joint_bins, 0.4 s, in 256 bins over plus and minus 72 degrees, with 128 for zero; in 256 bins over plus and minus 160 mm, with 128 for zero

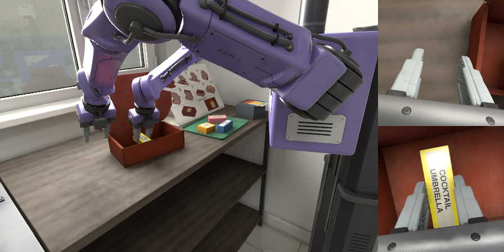R joints 107 2 60 79 -65 -88 -42, 567 -9 66, 32 -24 -91, -60 -80 0, 35. L joints 125 32 41 93 -57 -37 -164, 638 145 129, 45 -29 -84, -61 -79 -5, 45. Torso joints 717. Base. Camera 155 660 382, 30 -89 -35, -95 -31 -4

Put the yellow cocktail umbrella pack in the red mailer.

124 126 125 126 123 133 129 135 128 128 128 128 128 128 128 123 128 128 128 128
